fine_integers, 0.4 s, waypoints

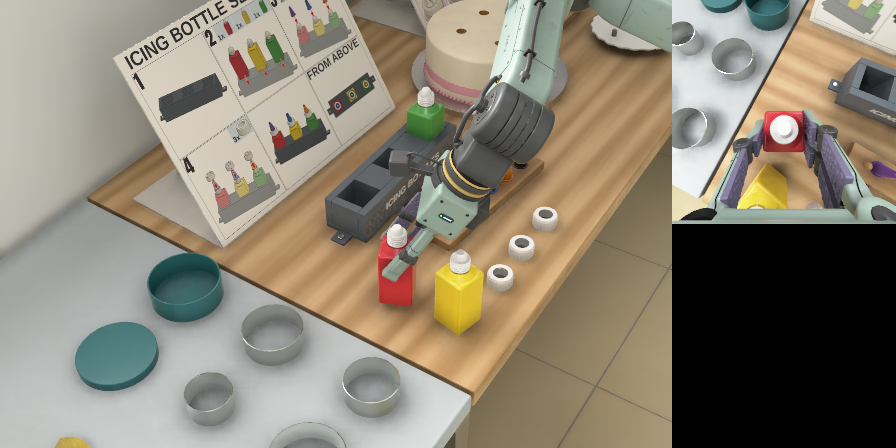R 609 387 83, 47 20 -86, 39 -92 0, 43. Base. Camera 176 1087 869, 45 -60 -66, -82 -56 -5
60912,38720,8333,-28752,-5869,-7867,4346,0,0,0

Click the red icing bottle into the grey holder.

63937,36362,14583,-28720,-5800,-7911,3162,-27,39,-1
